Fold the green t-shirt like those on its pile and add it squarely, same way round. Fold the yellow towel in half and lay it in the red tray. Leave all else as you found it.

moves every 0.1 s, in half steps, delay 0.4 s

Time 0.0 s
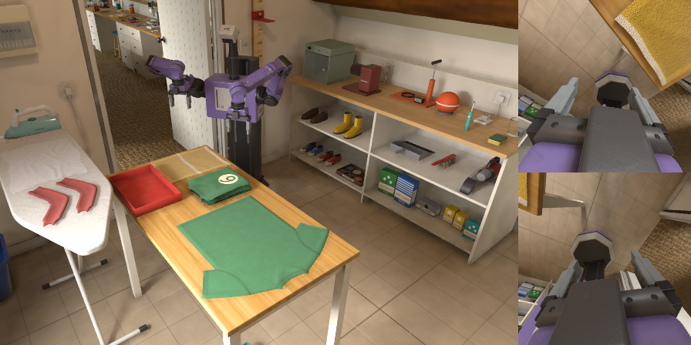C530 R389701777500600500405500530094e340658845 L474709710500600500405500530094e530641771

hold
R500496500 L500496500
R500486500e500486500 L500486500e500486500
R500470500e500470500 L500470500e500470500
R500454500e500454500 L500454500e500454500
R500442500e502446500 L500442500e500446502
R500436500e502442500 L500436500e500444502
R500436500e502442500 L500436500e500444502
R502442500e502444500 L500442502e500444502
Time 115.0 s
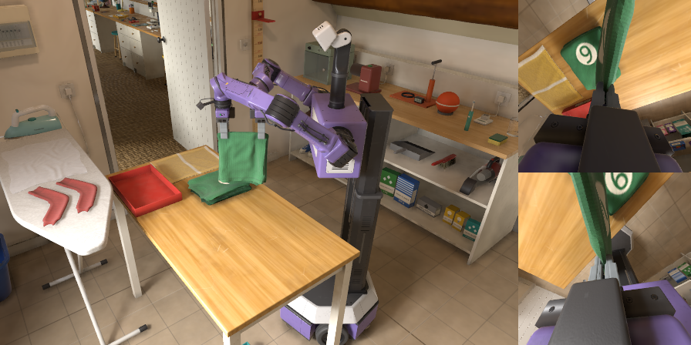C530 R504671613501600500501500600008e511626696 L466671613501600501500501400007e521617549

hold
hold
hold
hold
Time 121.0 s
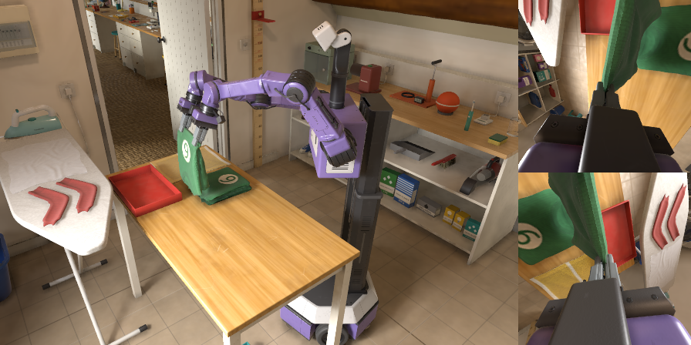C530 R421668621464591479422458454008e502651680 L441668588463591478578542546007e535602564

hold
hold
R500500500
R500500500500498500500
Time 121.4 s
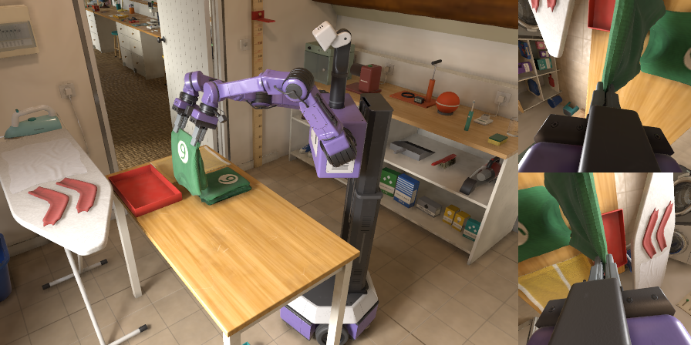C530 R417668619463589472429454447008e503650676 L439668588463588472571547553007e535602570

hold
hold
hold
hold
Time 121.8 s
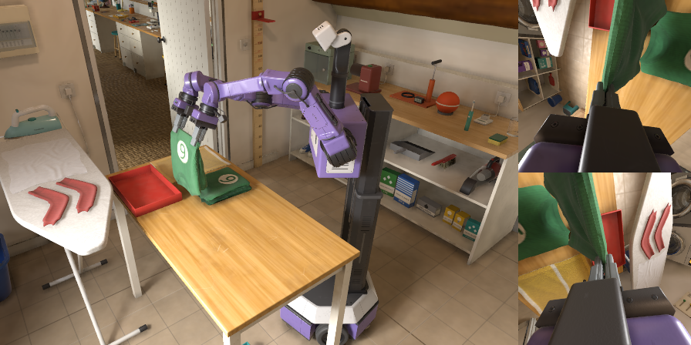C530 R416668618463588472430453446008e504649676 L439668588463588471570547554007e535602570

hold
hold
hold
hold
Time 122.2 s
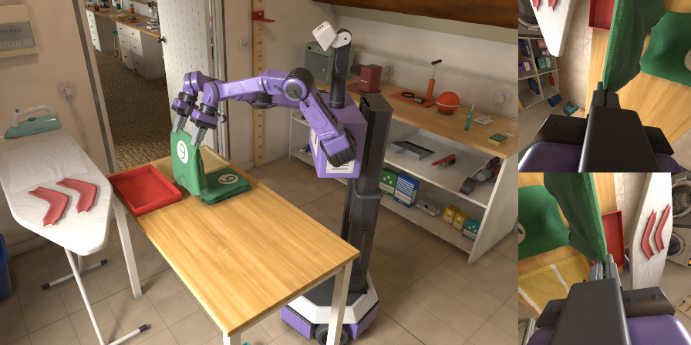C530 R416668618463588471430453446008e504649675 L439668588463588471570547553007e535602570

hold
hold
hold
hold
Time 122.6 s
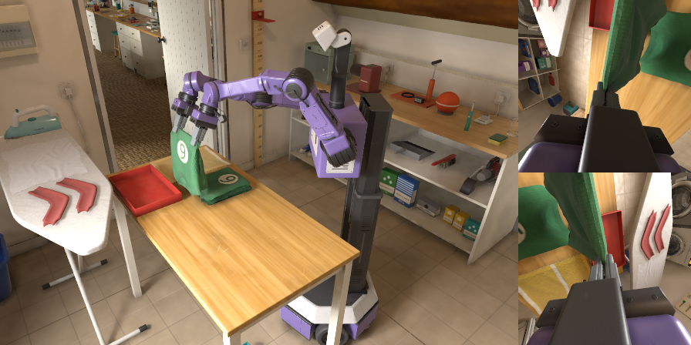C530 R416668618463588471430453446008e504649675 L439668588463588471570547553007e535602570

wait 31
Le493504484
Le484512462
Le472522439
Le466532429
Le462540427
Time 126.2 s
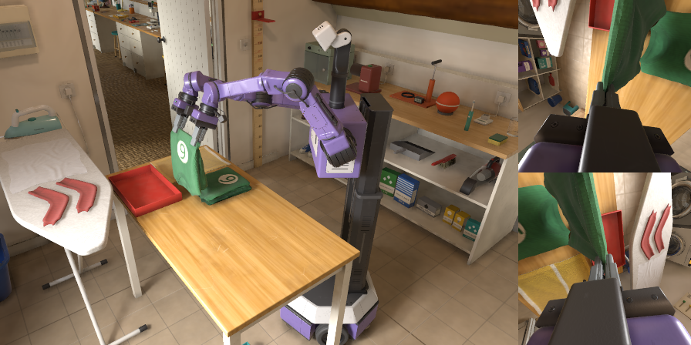C530 R416668618463588471430453446008e504649675 L439668588463588471570547553007e535602570

Le460546430
Le459552434
Le460558440
L500500500e460564447
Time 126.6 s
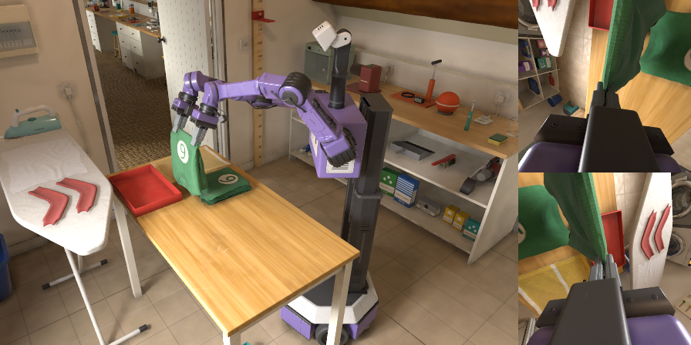C530 R416668618463588471430453446008e504649675 L440669588463588471570547553007e531605562

Le462564455
R497506497 L495506495
R493514494 L491512492502498500500e481534482
R490520492 L488520491e488522491
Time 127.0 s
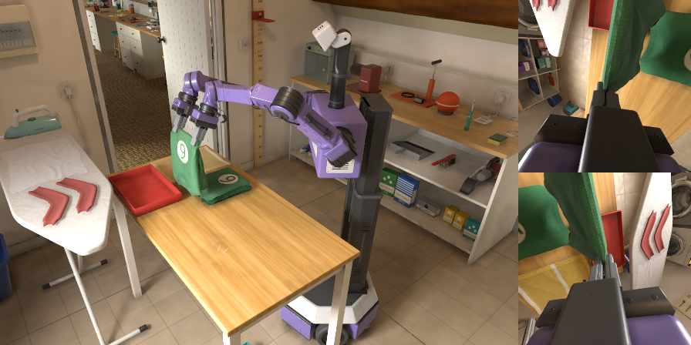C530 R416668618463588471430453446008e504649675 L440668588463588471570547553007e524613550

R487524493 L488522491e489518494
R490526492 L490526492
R491528494 L491528492
R493528494 L495530495
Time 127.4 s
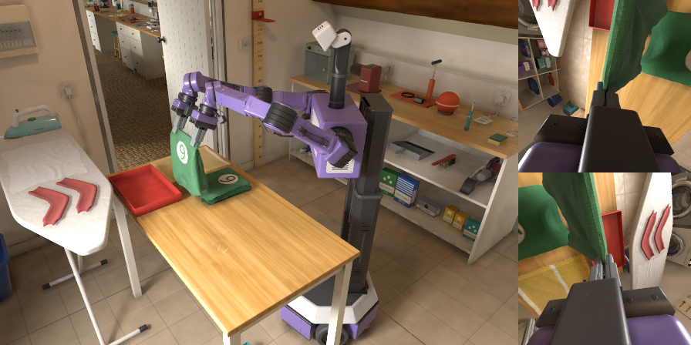C530 R416669618463588471430453446008e504649674 L439669588463588471570547554007e519622544

R495530497 L497530497
R498532498 L500534500
R503536503 L503536503
R509536508 L509536508
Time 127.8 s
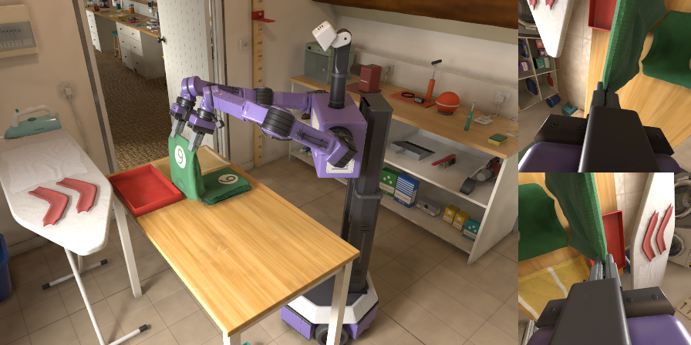C530 R414674617463588471430453446008e504650671 L437674586463589472570546554007e517625543

R514534513 L514534511
R519528516e489544553 L519528514e497508497
R524522520 L525522518
R528516522500500502500 L528516522500498502500
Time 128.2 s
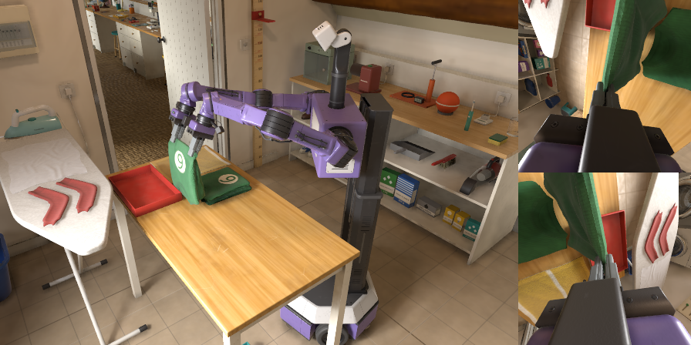C530 R413679616463588471430453446008e504653673 L437679586463589472570546554007e516626543

R533512526 L533512526
R537512528498500502500 L538510531498498502500
R540510531498500502500 L540508531498500502500
R542510533498500502500e506534567 L542510531498500502500
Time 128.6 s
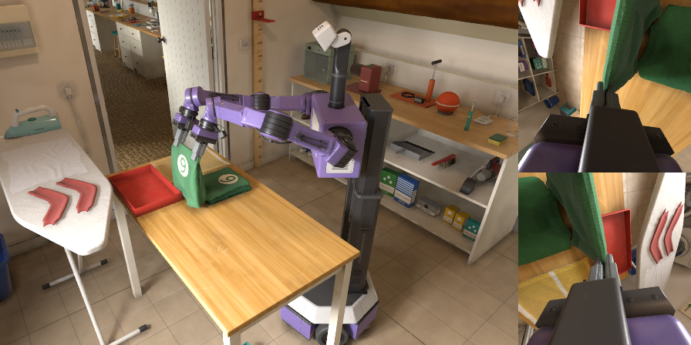C530 R416684618463588471430453446008e501660682 L439684588463588472570547554007e516627542

R542512533498500502500e509534563 L540510531497500503500
R540514531497500503500 L538514531
R537518528 L537516528497500503500e499494512
R535522526497500503500 L535522528497500503500
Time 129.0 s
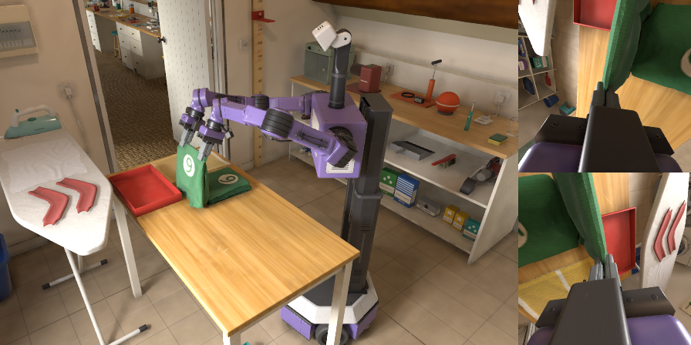C530 R422686623461587471431451447008e501666693 L445687593462588471569548554007e517625543

R533524526497498503500 L533524526497500503500
R533528526495498503500 L531528525497498505500
R531530525495498503500 L531530525495498505500
R531532525495500505500e523534546 L531532525495500505500
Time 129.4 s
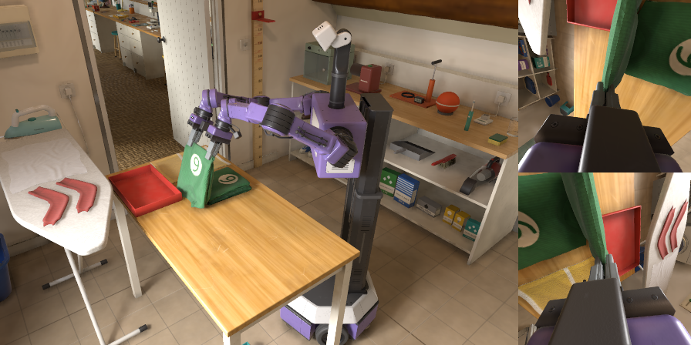C530 R429689628459586469432449448008e503671704 L452689598460587470568550553007e517623546

R530534523497500505500e525534544 L531532525495500505500
R530534523496500507500e526536540 L532534523496500507500
R530534523495500505500e528530543 L530534523496500507500
R530534523495500505500 L528534522494500507500
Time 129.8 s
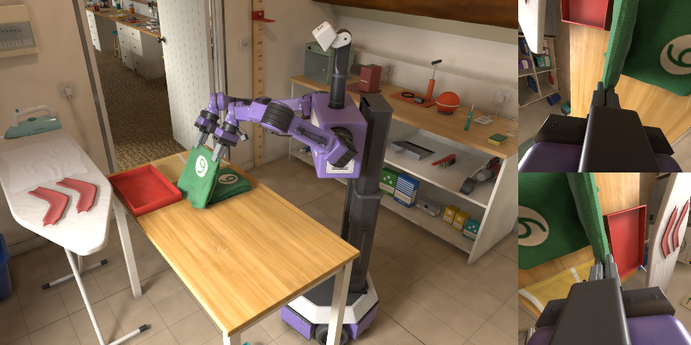C530 R434693632458584467433446448008e506676713 L457693602458585468567553552007e517622549

R528536522495500505500 L528534522494500507500
R528534522494500507500 L528534522494500507500e491504535
R528532522494500507500 L528532522496500507500
R528530520494500507500 L528532520497500505500
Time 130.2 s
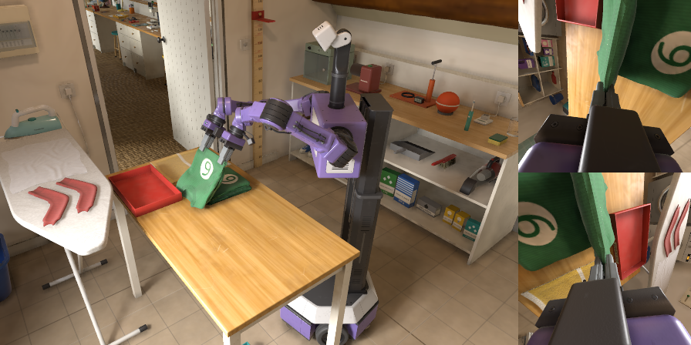C530 R439699636454582465435443450008e511681720 L462699606455582465565557551007e516622553

R526530520497498505500 L528530520495500505500
R526530520497498505500e534522532 L526530520494500507500
R524530520495500505500 L524528520494500507500
R524528520494500507500 L524528520494500507500
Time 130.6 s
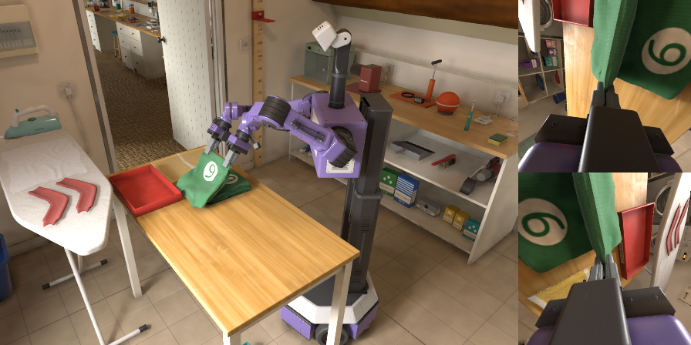C530 R444705640451579463437439452008e516685727 L467705610452579463563561549007e515622559

R523526517494500507500 L525526518494500507500
R523526517494500507500 L523526517494498507500
R521524517495500505500 L521524517496498507500e498510536
R521524517495500505500 L521524515497500505500
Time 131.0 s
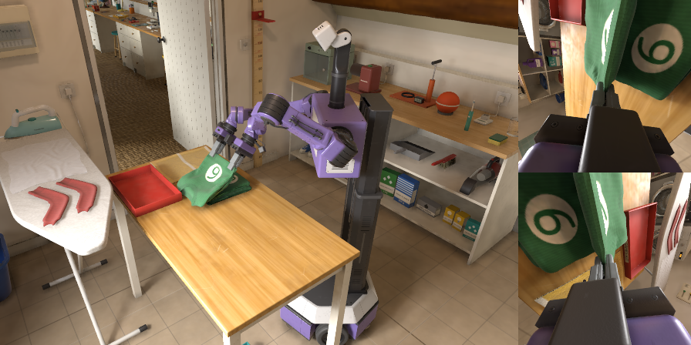C530 R449710643449576461440435453008e522689733 L472710614449576461560565547007e514622566

R519522514497500505500 L519522514497500505500
R518520512497500505500 L518520512495500505500
R518520512497500505500 L517518514495500505500
R516518512497500505500 L516518512495500505500
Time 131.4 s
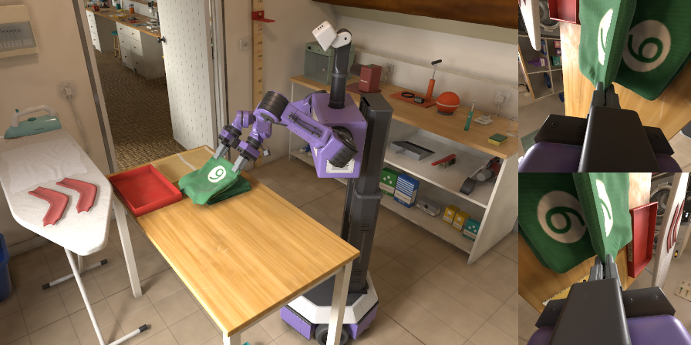C530 R452715646446573458442432456008e528691738 L475715617446573458557568545007e514623574

R514518511497500505500 L514516511497500505500
L509512506
R505506503
L502502500
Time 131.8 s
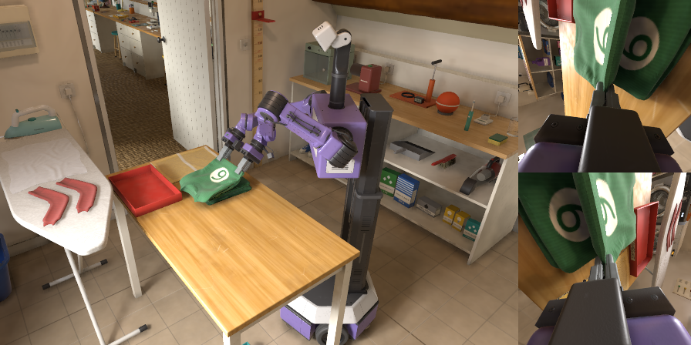C530 R456718649443570457444429457007e532692742 L479718619444570456555571543007e514625580

hold
hold
hold
hold
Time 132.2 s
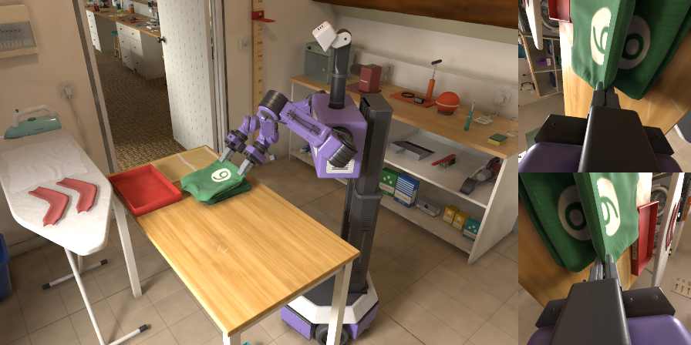C530 R457721650442568456446427458007e535692744 L480720620442568455554573542007e515626583

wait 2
R502502502498498502500 L502500500498500502500
R503504507 L505504503
R506506509497500503500 L509506506497500503500
R510506510497500503500e520504510 L510508508497500503500
R510508510497500503500 L512508509497502503500
R512510511497500503500 L512510509497500503500e500510520
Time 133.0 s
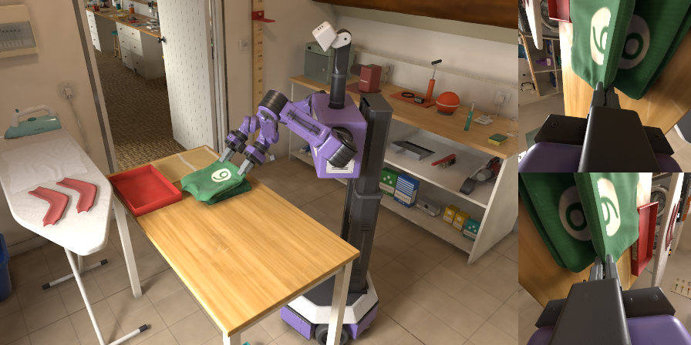C530 R458721650442568455446427458007e536692744 L481721620442568455554573542007e515626584

R512512509497500503500 L512512511497500505500e496516518
R512512509497500503500 L512512511497500505500e494520517
R512512509497500503500 L512512511497500505500e495520515
R512512511497500503500 L512510509e495520513
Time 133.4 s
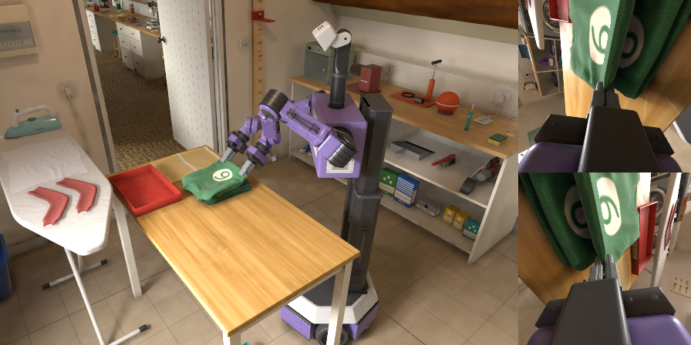C530 R459722652441566454448425460007e539692746 L482722622441567454553575541007e516626587

R512510509497500503500 L512512509497500503500e494522511
R510510508497500505500 L510510508497500503500e492522509
R509510508497500503500 L509510506497500503500e492522509
R507508506497500503500 L507508506497500503500e493518505
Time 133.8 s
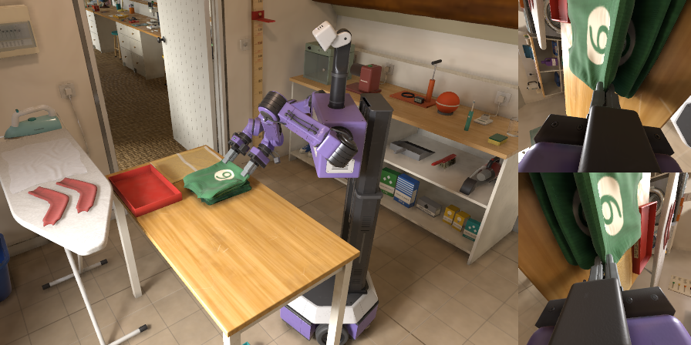C530 R461724653439564453449423461007e542692748 L484724624439564453551577539007e515629590

Le495514503
R504502501
L502500500
hold
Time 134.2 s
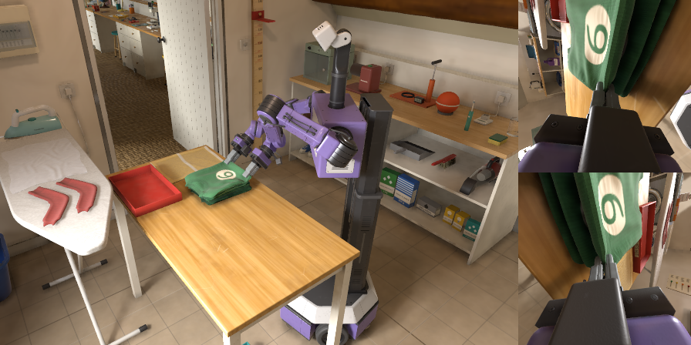C530 R463726655438562452451422462007e545692750 L486726625438562452549578538007e514633591

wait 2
R500498500500500500510 L500498498500500500511
R500496502500500500516 L502496498500500500517e494506491
R500494502 L502494498
R502494500 L502494500
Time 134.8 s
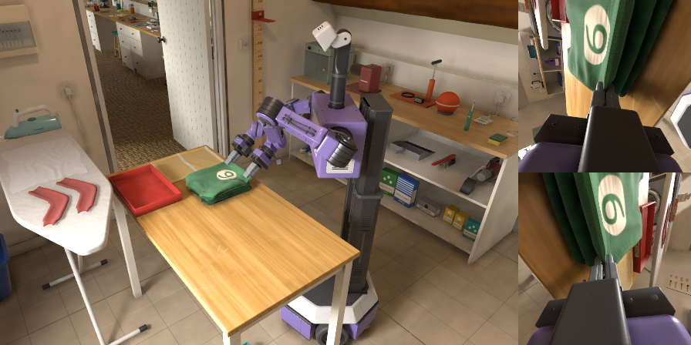C530 R463726655438561452451421463007e546692750 L486726625438562452549579537007e513634592

R504494501 L503496503
R507496504 L505498505
R510498508 L510498508e499506506
R516500514500500498503 L516500512500500500503e497510505
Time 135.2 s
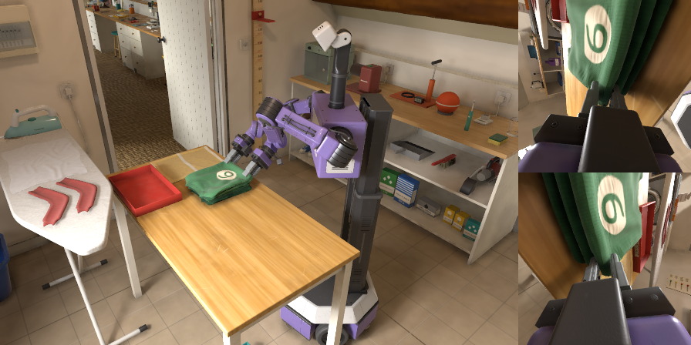C530 R463726655438561452451421463023e546691751 L487726625438562452549579537024e512635591

R521498517 L523498517500500498500e495516505
R526496520503500497500 L526496520503500497497e497512503
R530494521505500495500 L528492522503500495500e498506502
R530490523508500491500 L530490523506500493500
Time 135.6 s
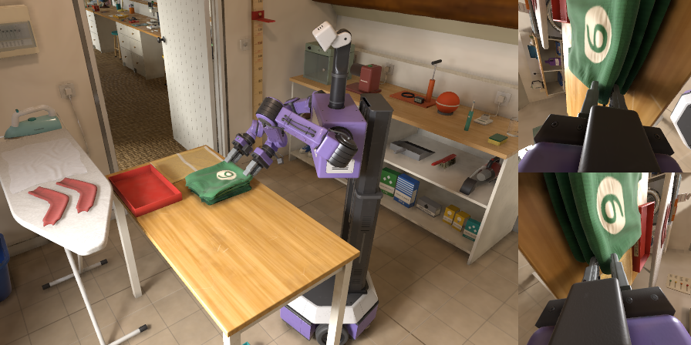C530 R464725656437561452451421463023e547690751 L488725626438562452549579537024e512635591

R528482522508500490500 L528482520508500490500
R526476520509500486500e501462513 L526476520511500488500
R523462517512500482500 L523462517514500483500
R519452514517500479500 L519452516517500479504
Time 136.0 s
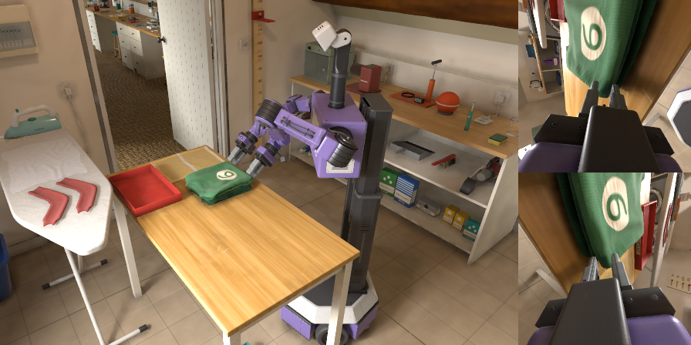C530 R468725659439563452450422462026e550687754 L492725629439563453550578538024e512637592

R516438512519500477500 L516440512517500477500e494476441
R512432509519498477503 L512434509517500477500e495478438
R507432504517498479500 L507432506517500479500e495482438
R503440503514500481500 L502438502514500481500e498486444
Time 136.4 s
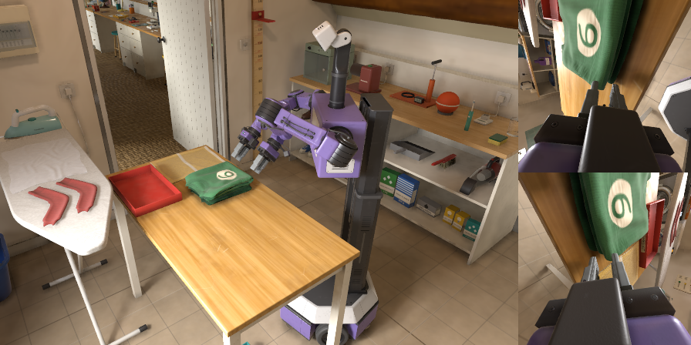C530 R473721663443570456444428458026e551680756 L496721633443570456555572542024e512635589

R500458500511500486500 L500458500
L500480500506500493503
L500494500
hold
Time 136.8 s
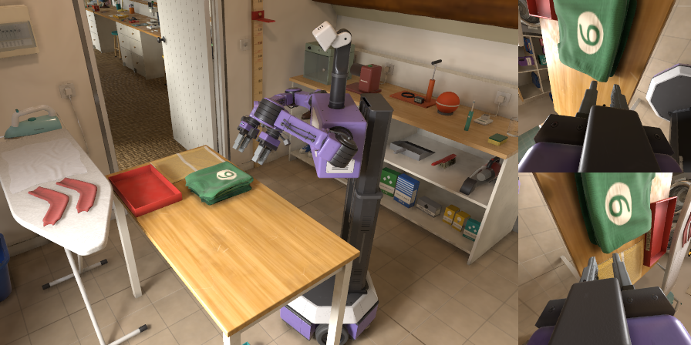C530 R475710665453581464436441451029e545677755 L499710634453581464564559549028e511631579

hold
hold
hold
hold
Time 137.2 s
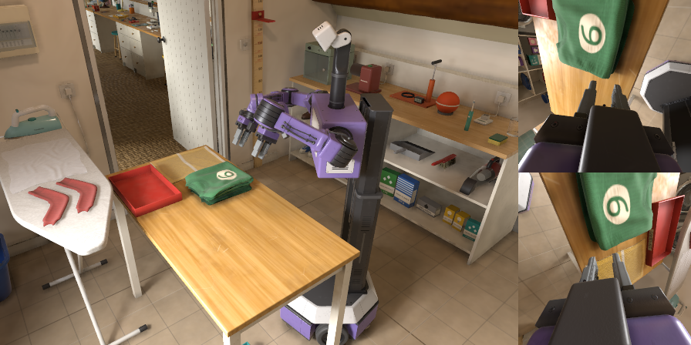C530 R475705665458585468433447448029e540676753 L499705634458585468568553551031e511630574

hold
B500500497
B500500491
B500500480
B500500469
R502500502 B500500459
B500500450
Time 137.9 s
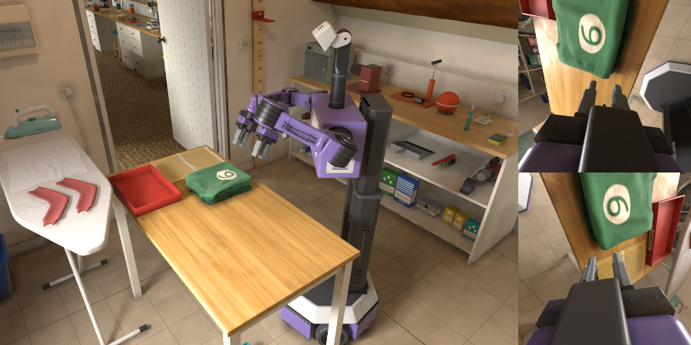C530 R475705665458585468433447448029e541676753 L499705635458585468568553551031e511630574

L502500502 B500500442
B500500435
R502498502 B500500430
B500500425
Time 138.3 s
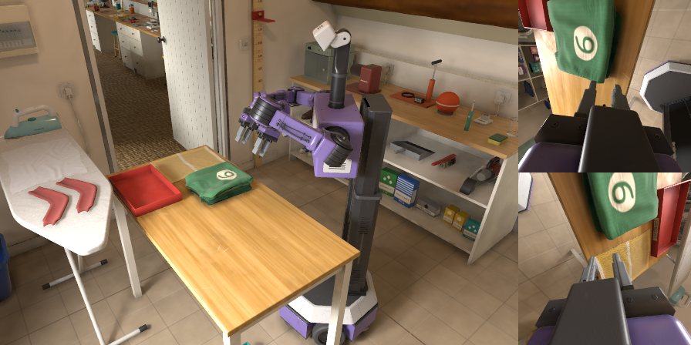C530 R479705674456585471429447454029e551676757 L499705642456585472572553546031e506630581

B500500421
B500500419
B500500419
B500500419
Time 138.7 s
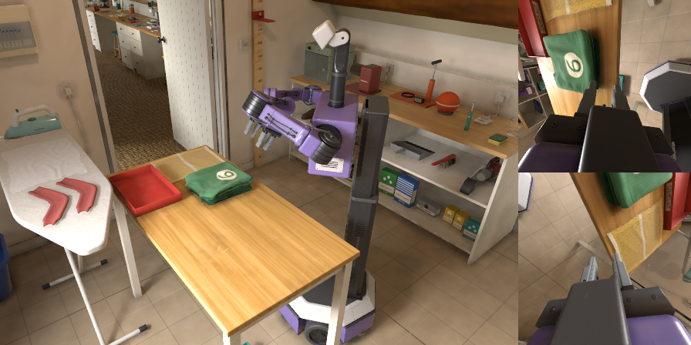C530 R489705695451585480421447468029e576676762 L504705659451585480579553531031e499630598

B500500421
B500500425
B500500430
B500500436
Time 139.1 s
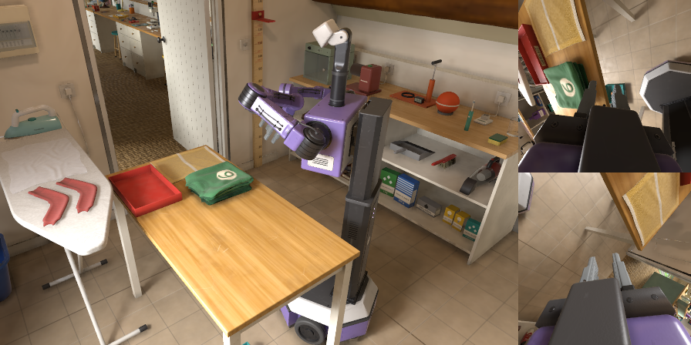C530 R508705717448585492416447488029e608676762 L514705679448585492584553512031e495630621

B500500443
B500500451
R498500498 B500500460
B500500470
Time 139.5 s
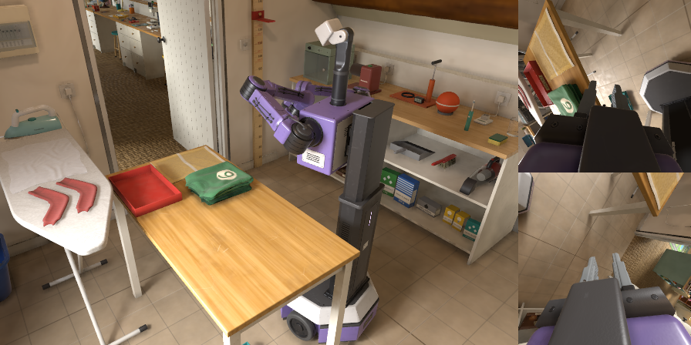C530 R530705734447585504415447507029e638676755 L527705696447585504585553493031e495630643

B500500481
R496500499 L496500499 B500500491
B504500498
B514500501
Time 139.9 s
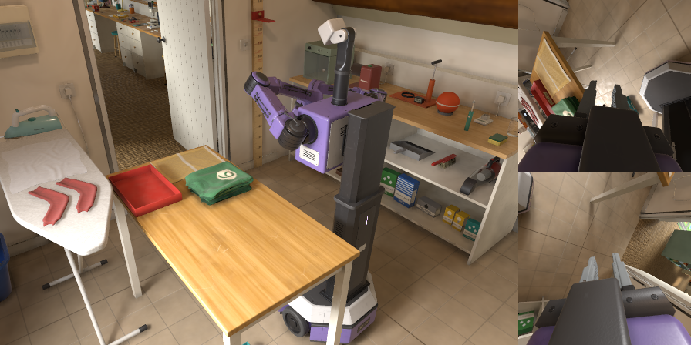C530 R547705742448585512417447519029e656676747 L538705705449585512583553480031e499630657

B526500501
L495502505 B537500501
B546500500
B554500500
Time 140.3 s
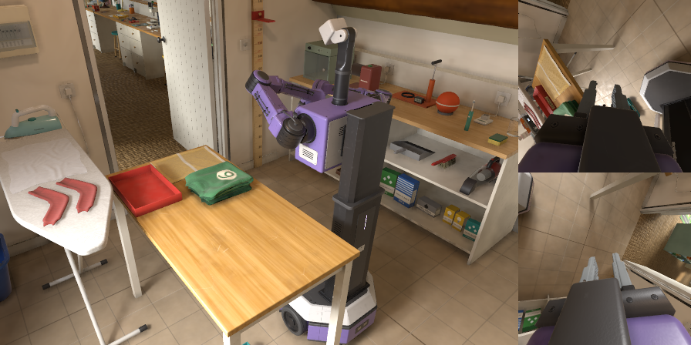C530 R551705744449585514418447522029e660676745 L541705707449585514582553477031e499630661

B561500500
B565500500
R498502502 B567500500
B567500500
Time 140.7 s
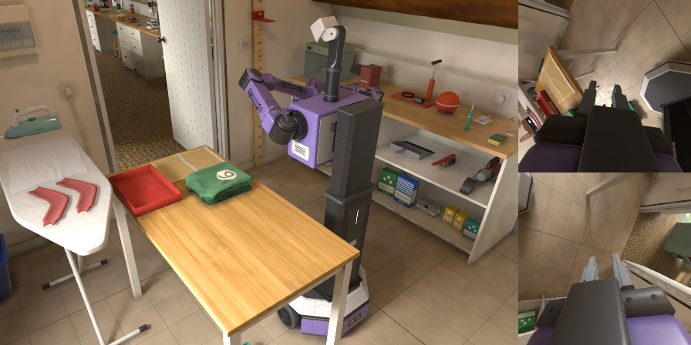C530 R541705755449585514418447522029e651676757 L531705718449585514582553477031e490630672

B565500500
B561500499
B555500499
B547500500
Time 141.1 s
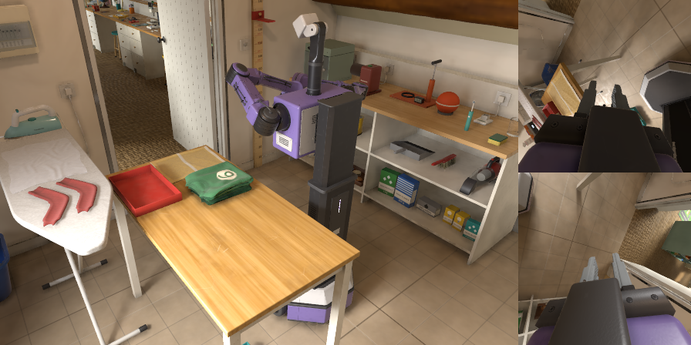C530 R525705777449585514418447522029e634676778 L515705740449585514582553477031e474630693

B537500500
B526500500
B514500500
B505500501
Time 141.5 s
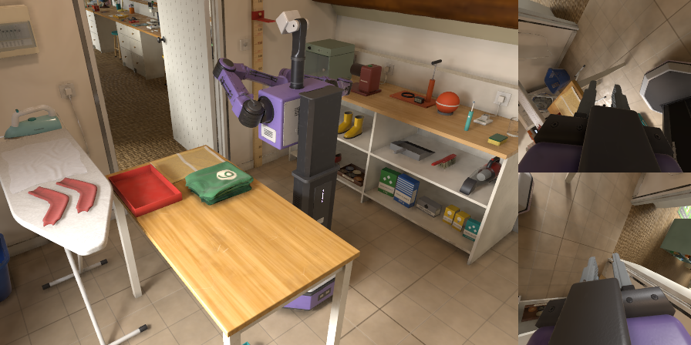C530 R508705798449585514418447522029e618676799 L498705761449585514582553477031e458630714

B501500505
B502500512
B503500521
B505500528
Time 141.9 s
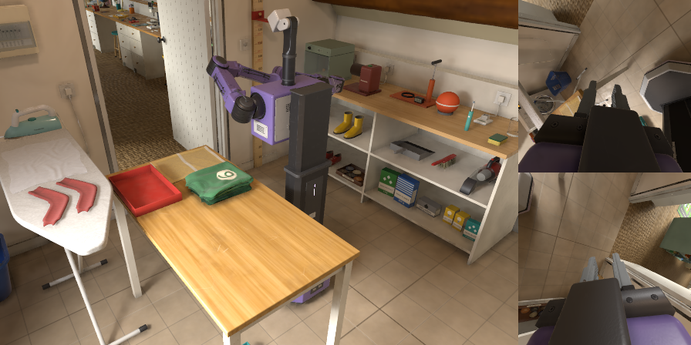C530 R501706807449585514418447523029e611676808 L491705770449585514582552477031e450630724

L496502499500498500500 B507500534
R498500498 L498500498 B508500539
B509500546
B510500552
